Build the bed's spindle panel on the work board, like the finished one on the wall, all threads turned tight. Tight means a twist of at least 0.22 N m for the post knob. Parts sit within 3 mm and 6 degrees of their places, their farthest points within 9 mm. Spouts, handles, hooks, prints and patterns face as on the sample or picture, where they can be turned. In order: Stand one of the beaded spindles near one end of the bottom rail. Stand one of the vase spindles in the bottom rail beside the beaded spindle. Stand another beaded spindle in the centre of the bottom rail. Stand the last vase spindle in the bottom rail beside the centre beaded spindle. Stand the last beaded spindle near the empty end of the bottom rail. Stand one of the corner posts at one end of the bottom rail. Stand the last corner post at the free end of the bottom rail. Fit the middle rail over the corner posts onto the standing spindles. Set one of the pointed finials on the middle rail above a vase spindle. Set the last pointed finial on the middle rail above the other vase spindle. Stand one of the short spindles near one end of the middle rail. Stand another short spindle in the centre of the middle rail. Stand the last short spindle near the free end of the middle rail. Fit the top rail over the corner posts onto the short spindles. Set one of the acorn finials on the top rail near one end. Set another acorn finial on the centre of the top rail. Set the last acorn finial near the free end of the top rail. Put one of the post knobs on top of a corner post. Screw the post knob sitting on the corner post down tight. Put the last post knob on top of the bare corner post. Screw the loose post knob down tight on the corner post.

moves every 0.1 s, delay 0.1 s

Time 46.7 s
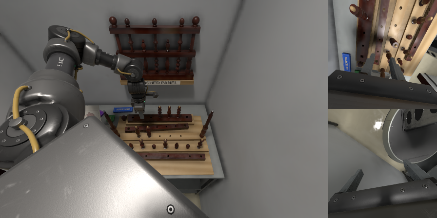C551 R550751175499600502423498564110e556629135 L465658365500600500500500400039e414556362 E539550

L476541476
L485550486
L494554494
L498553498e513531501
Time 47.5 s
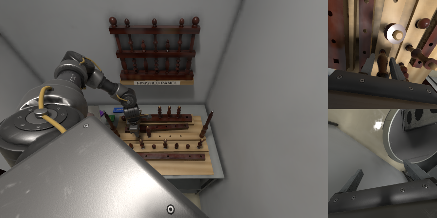C551 R550751175499600502423498564110e557629135 L458691358500600500500500400039e417575361 E539550

L500500500
hold
hold
L501500501500500500461
hold
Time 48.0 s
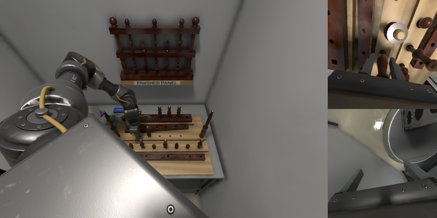C551 R550752175499600502423498564110e556629136 L458692358500600500500500400039e417575361 E539550

hold
L500497500
L500487500
L501475501
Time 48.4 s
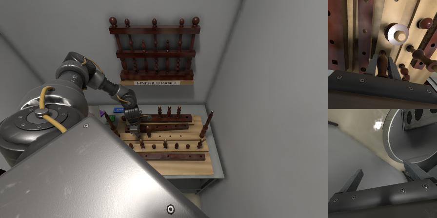C551 R550752175499600502423498564110e556629135 L458691358500600500500500400026e416574361 E539550

L504463507
L508458515
L515466528
L521479539
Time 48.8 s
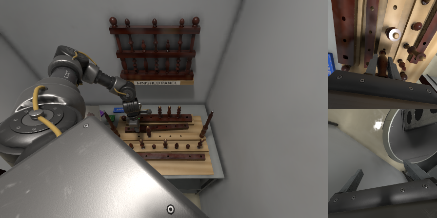C551 R550752175499600502423498564110e557629136 L461677362500600500500500400026e414567361 E539550

L525494547e530494513
L525504548
L525508548
L523509544
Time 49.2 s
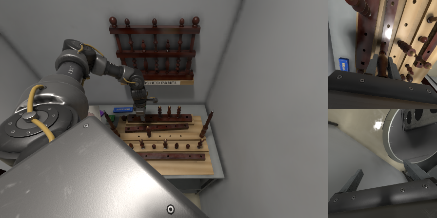C551 R550751175499600502423498564110e556629135 L470674380500600499500499400026e427566366 E539550

L518511535
L511512523
L505508511
L502503504
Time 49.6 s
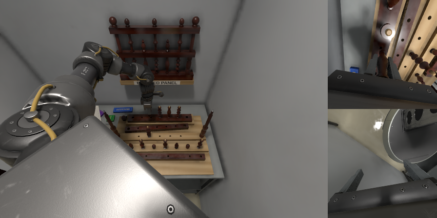C551 R550751175499600502423498564110e556629135 L476679392500600500500500400026e437570368 E539550

hold
hold
hold
hold
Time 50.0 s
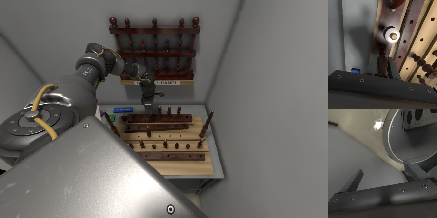C551 R550751175499600502423498564110e556629135 L477679393500600500500500400026e437570368 E539550

L501506500
L501513499
L500516499
L500514500
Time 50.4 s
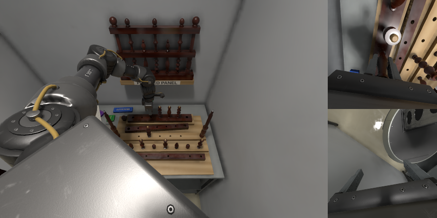C551 R550751175499600502423498564110e556629135 L477683393500600500500500400026e439573367 E539550

L500513500
L498513500
L498512500
hold
